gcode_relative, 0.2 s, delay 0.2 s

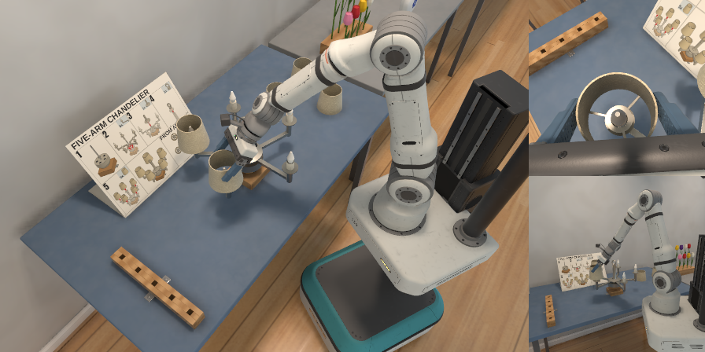R 483 -297 253, 65 -6 -76, -9 -100 1, 85. Base. Camera 676 426 1157, -25 -56 -79, -90 43 -2

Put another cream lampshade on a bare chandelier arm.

G91 G1 X-0.1 Y0.1 Z-10.0 A0.0 B0.0 C0.0 S80.8
